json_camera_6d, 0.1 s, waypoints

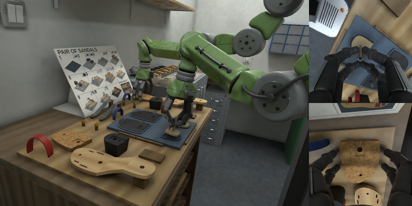R -61 -40 1124, -7 94 32, 45 -26 85, 99, tips 19 -58 147, 18 57 146, -18 57 147, -18 -57 147. L 67 63 719, -19 92 34, -97 -14 -17, 3, tips 19 9 146, 18 -10 146, -18 -6 146, -18 6 146. Base. Camera 365, 7 -94 -33
{"right": {"position": [-0.061, -0.040, 1.124], "rotation": [-0.888, -0.209, 0.410, 0.454, -0.259, 0.852], "gripper": 0.099, "thumb": [0.019, -0.058, 0.147], "index": [0.018, 0.057, 0.146], "middle": [-0.018, 0.057, 0.147], "ring": [-0.018, -0.057, 0.147]}, "left": {"position": [0.067, 0.063, 0.719], "rotation": [0.111, 0.362, -0.925, -0.975, -0.141, -0.173], "gripper": 0.003, "thumb": [0.019, 0.009, 0.146], "index": [0.018, -0.010, 0.146], "middle": [-0.018, -0.006, 0.146], "ring": [-0.018, 0.006, 0.146]}, "base": [0.000, 0.000, 0.000]}

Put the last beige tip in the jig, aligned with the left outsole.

{"right": {"position": [-0.061, -0.041, 1.124], "rotation": [-0.883, -0.215, 0.418, 0.465, -0.261, 0.846], "gripper": 0.098, "thumb": [0.019, -0.058, 0.147], "index": [0.018, 0.058, 0.147], "middle": [-0.018, 0.057, 0.147], "ring": [-0.018, -0.057, 0.147]}, "left": {"position": [0.066, 0.063, 0.719], "rotation": [0.113, 0.361, -0.926, -0.973, -0.148, -0.177], "gripper": 0.000, "thumb": [0.019, 0.003, 0.143], "index": [0.018, -0.001, 0.142], "middle": [-0.018, 0.002, 0.142], "ring": [-0.018, -0.002, 0.142]}, "base": [0.000, 0.000, 0.000]}
